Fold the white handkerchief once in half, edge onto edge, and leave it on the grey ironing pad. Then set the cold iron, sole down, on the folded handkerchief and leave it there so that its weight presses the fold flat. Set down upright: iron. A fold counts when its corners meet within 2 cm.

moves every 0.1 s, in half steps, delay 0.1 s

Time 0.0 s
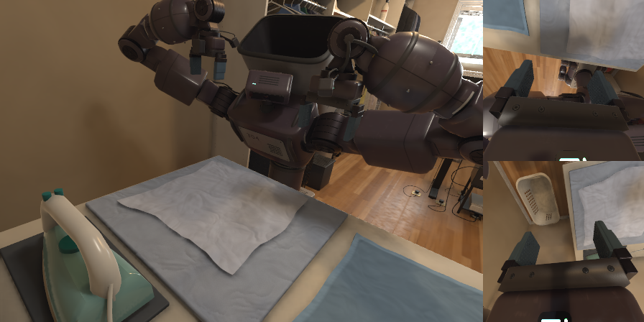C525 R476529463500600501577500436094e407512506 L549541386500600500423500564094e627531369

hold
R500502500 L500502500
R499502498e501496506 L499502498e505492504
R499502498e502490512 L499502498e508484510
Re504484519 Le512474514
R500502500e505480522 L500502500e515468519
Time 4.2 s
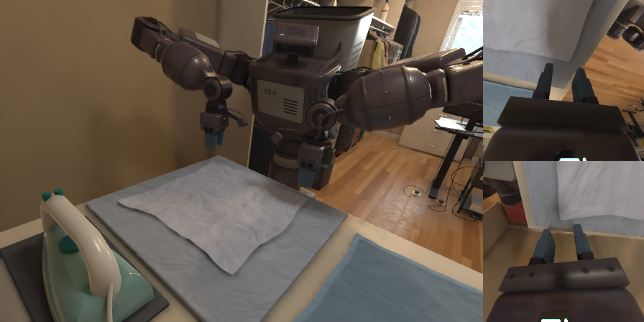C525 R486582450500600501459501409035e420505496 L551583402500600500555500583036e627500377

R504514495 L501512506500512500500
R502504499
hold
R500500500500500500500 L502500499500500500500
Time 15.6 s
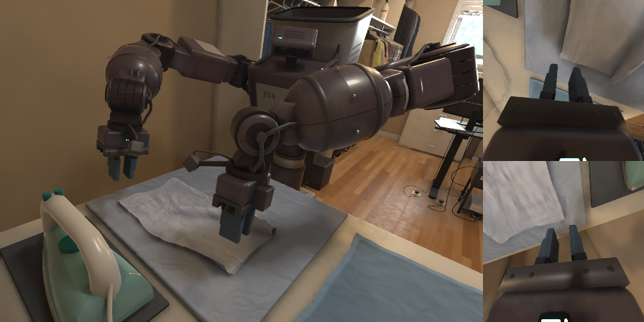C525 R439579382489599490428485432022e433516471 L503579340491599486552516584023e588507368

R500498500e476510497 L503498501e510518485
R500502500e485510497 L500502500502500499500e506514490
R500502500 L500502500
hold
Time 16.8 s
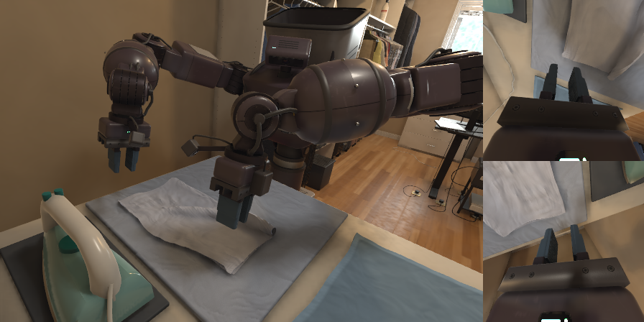C525 R439574386488599490428485432033e426515474 L501570342488598483554520582028e591508365

R502442554502502499503 L439426506485508511522
R503444563 L422442495487508510500
R502454565500500500500 L409464484489508509500
R501464564 L402488477490506506500
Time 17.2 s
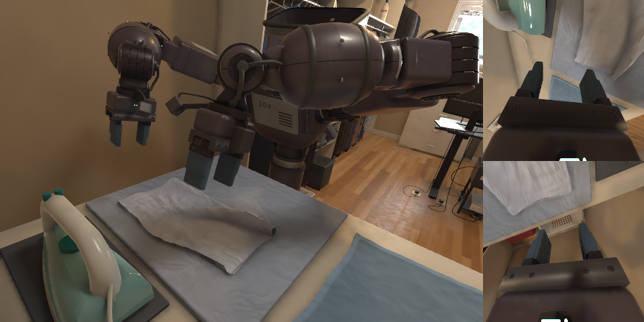C525 R440561397488599490428485433050e421507484 L489555343480595474556533576064e584502367

R500468562 L400496473490504506500e409510509
R501468564 L400498473490504508500e409512514
R502468561 L402498472490506508500e407518518
R500474557 L407504472492506507500e410524520
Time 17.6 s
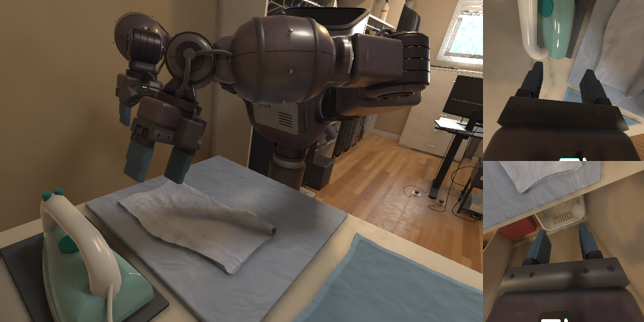C525 R440554410488599489428484432050e417502497 L467553338474592469557540571064e565505369

R500476553 L415504474492504507500
R500480541 L434502480493502504500
R501484527e498486526 L456498486495502503500
R503494514 L479500491
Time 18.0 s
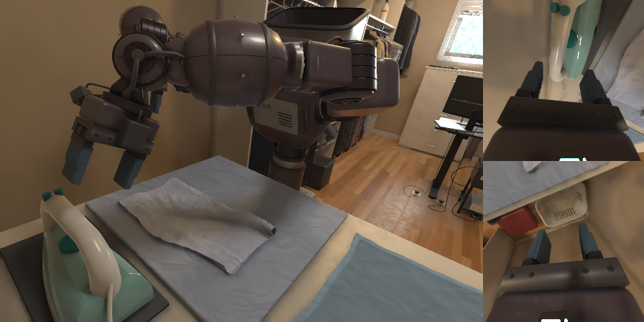C525 R440549421488599489428484432050e414500507 L450554333470589465558546567064e547510374

hold
hold
L500502500
hold
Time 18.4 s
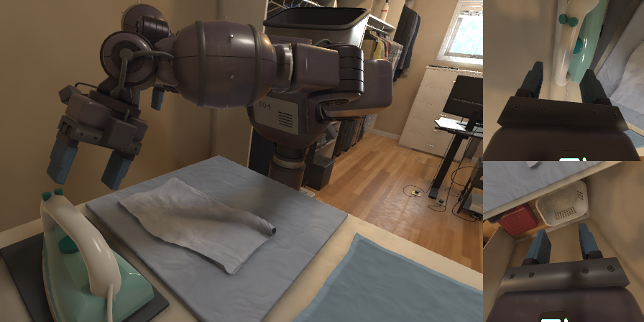C525 R441548423488599490428484432050e414498509 L447554332469588465558547567064e544511376

R500498500
R500498500
R500496500
hold
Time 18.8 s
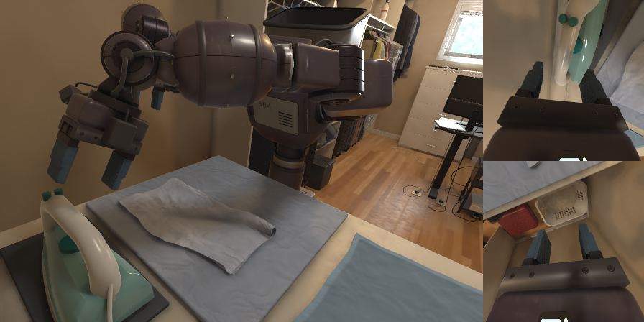C525 R441548423488599490428484432050e415498509 L447554332469588465558547567064e544511376

hold
hold
hold
L495522491502500499500
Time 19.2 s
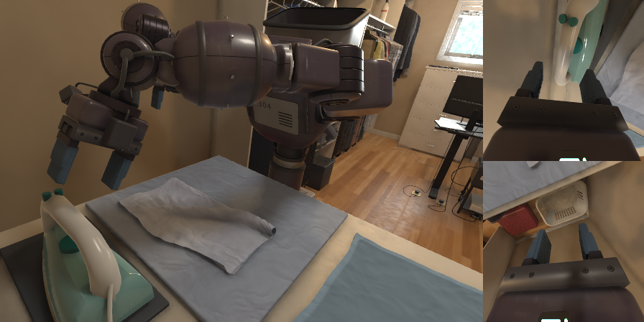C525 R441547423488599490428484432050e415498509 L447554332469588465558547567064e544511376

L491544484503498498491
L486564478505498497500
L481564474503498498484
L484556479
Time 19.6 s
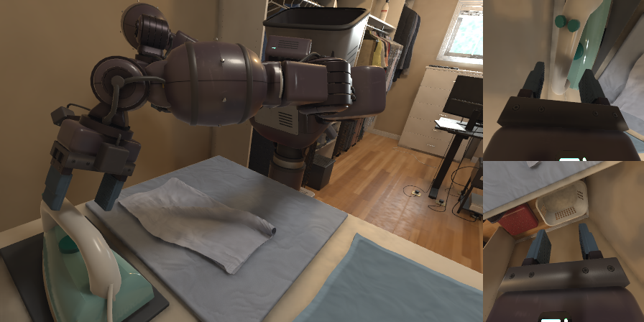C525 R441547423488599490428485432050e415498509 L445564329471590467558544569053e540517376

L489540485
L495520491
L498508497
hold
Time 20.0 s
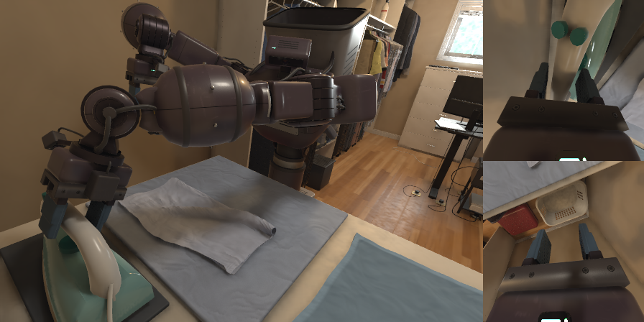C525 R441547423488599490428484432050e415498509 L443571326471590467558544569048e535524378

L500500500499500498460
L500500500499500498460
L498500501500500500460
L500500500500500500460
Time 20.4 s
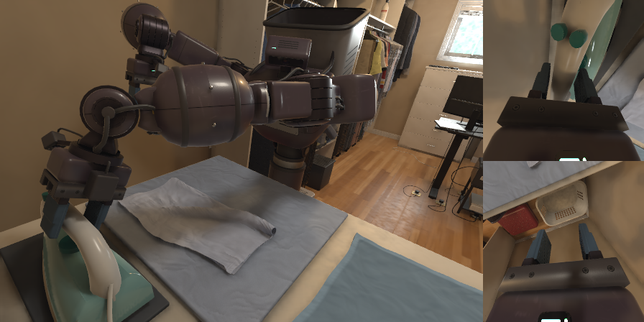C525 R441547423488599490428484432050e415498509 L443571326472590466558544569036e534524379

L503502501500500500470
L501502502
L501498502
L506482506
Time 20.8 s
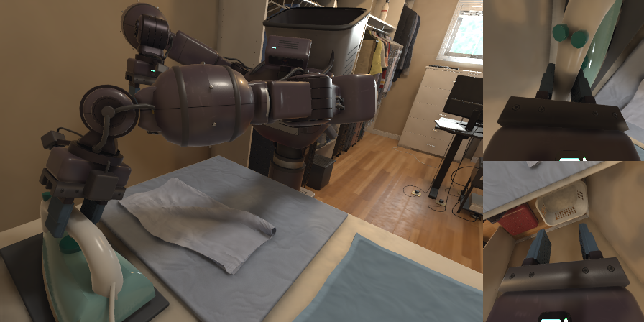C525 R441547423488599490428484432050e415498509 L442571326472590466558544569030e534524379

L509462511e518466495
L512444514
L510438513
R502500503 L509456511
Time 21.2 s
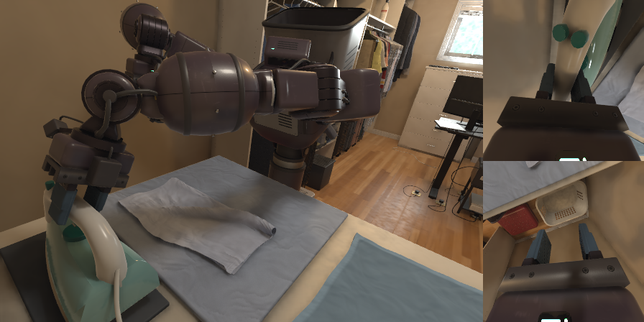C525 R440547423488599490428484432050e414498509 L444564327472590466558544568030e537519377

hold
hold
hold
L502486503501500502500
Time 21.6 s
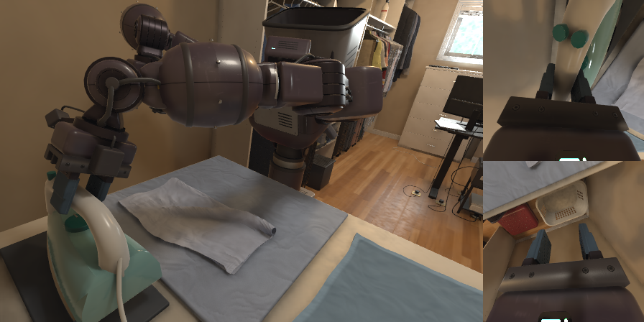C525 R440548423488599490428485432050e414498509 L444563328472590466558544568030e538517377

hold
hold
hold
hold
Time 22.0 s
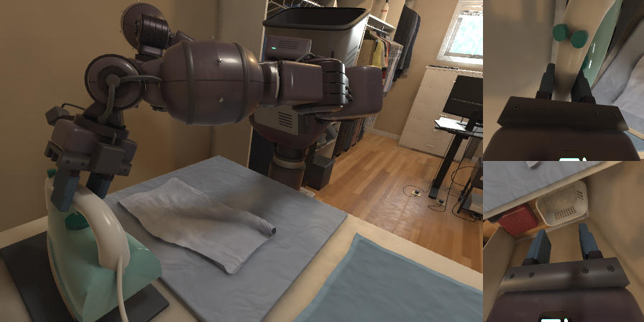C525 R440547423488599490428485432050e415498509 L444562328472590467558543569030e538517377

hold
hold
hold
L515494519
